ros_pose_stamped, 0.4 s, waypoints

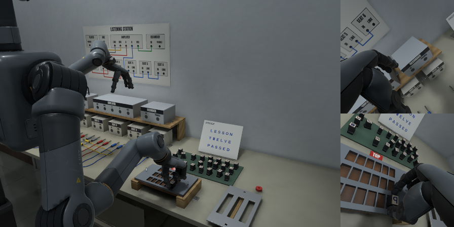R 406 -289 69, -3 -1 -100, 97 -24 -2, 12, tips 17 26 124, 25 65 125, 6 44 73, -13 40 65. L 583 168 345, 0 0 -100, -100 0 0, 96, tips 17 13 122, 29 -106 123, 6 -107 125, -18 -107 121. Base. Camera -225 -776 607, 75 59 -31, 61 -79 -1
right_pose: {position: {x: 0.4061, y: -0.2886, z: 0.0695}, orientation: {x: -0.788, y: -0.615, z: 0.012, w: 0.006}}
right_gripper: {position: 0.0118}
right_thumb: {thumb_x: 0.0168, thumb_y: 0.0264, thumb_z: 0.1237}
right_index: {index_x: 0.0252, index_y: 0.0654, index_z: 0.1252}
right_middle: {middle_x: 0.0056, middle_y: 0.0440, middle_z: 0.0729}
right_ring: {ring_x: -0.0131, ring_y: 0.0400, ring_z: 0.0652}
left_pose: {position: {x: 0.5830, y: 0.1683, z: 0.3454}, orientation: {x: 0.707, y: -0.707, z: 0.000, w: 0.000}}
left_gripper: {position: 0.0960}
left_thumb: {thumb_x: 0.0169, thumb_y: 0.0127, thumb_z: 0.1220}
left_index: {index_x: 0.0291, index_y: -0.1060, index_z: 0.1235}
left_middle: {middle_x: 0.0056, middle_y: -0.1069, middle_z: 0.1246}
left_ring: {ring_x: -0.0180, ring_y: -0.1070, ring_z: 0.1210}
base: {forward: 0.0000, left: 0.0000, turn_left: 0.000}

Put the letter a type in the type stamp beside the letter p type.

right_pose: {position: {x: 0.4224, y: -0.2920, z: 0.0967}, orientation: {x: -0.793, y: -0.608, z: 0.015, w: -0.002}}
right_gripper: {position: 0.0141}
right_thumb: {thumb_x: 0.0168, thumb_y: 0.0254, thumb_z: 0.1237}
right_index: {index_x: 0.0252, index_y: 0.0674, index_z: 0.1252}
right_middle: {middle_x: 0.0056, middle_y: 0.0439, middle_z: 0.0746}
right_ring: {ring_x: -0.0131, ring_y: 0.0400, ring_z: 0.0666}
left_pose: {position: {x: 0.5830, y: 0.1683, z: 0.3453}, orientation: {x: 0.708, y: -0.707, z: 0.000, w: 0.000}}
